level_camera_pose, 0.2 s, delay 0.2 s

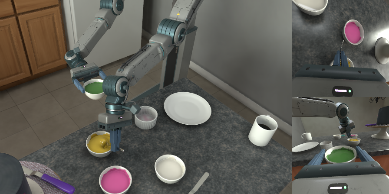R -160 731 875, 56 2 -83, -83 0 -56, 101. L -55 756 583, 2 83 -55, -71 -37 -60, 2. Camera 815, 4 67 75, 100 -7 0
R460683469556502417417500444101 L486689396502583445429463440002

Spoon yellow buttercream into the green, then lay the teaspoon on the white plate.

R460683469556502417417500444092 L484687396487565425430441461000
